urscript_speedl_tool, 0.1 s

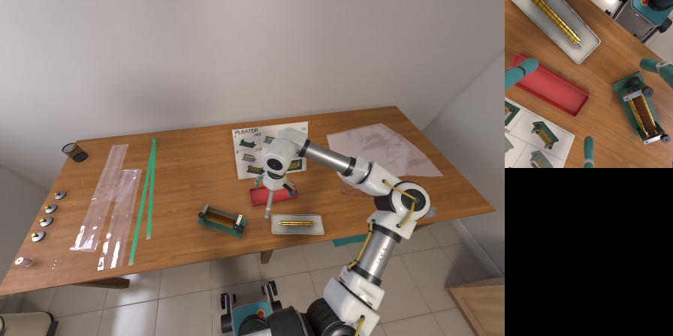R 76 717 346, 0 100 0, -97 0 -25, 154, tips 0 -83 200, 72 42 200, -72 42 200. Camera 1763, 0 82 58, 100 0 0

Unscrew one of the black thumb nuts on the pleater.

speedl(in_tool([0.016, 0.188, 0.064, 0.00, 0.01, -0.25]), a=5)
rq_move(59)
set_thumb([0.000, 0.038, 0.000])
set_index([-0.031, -0.018, 0.000])
set_middle([0.036, -0.018, 0.000])
